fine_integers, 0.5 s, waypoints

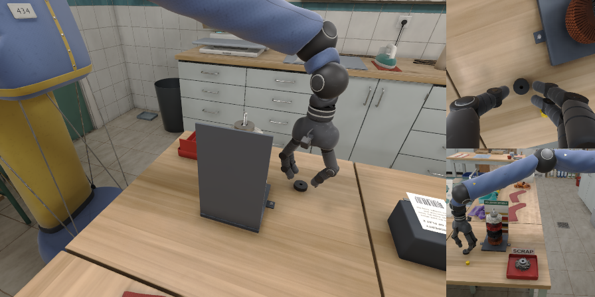R 1067 -188 52, 0 0 -100, -89 46 0, 43, tips 0 -33 176, 15 32 178, -15 32 178. Camera 951 -726 460, -18 82 -54, 98 22 1
106692,-18794,5169,16364,-26772,37,4263,0,-3332,17632,1517,3179,17778,-1517,3184,17774

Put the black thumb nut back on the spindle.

106801,-18703,2449,16345,-26769,35,3271,0,-2782,17632,1517,2680,17778,-1517,2685,17775
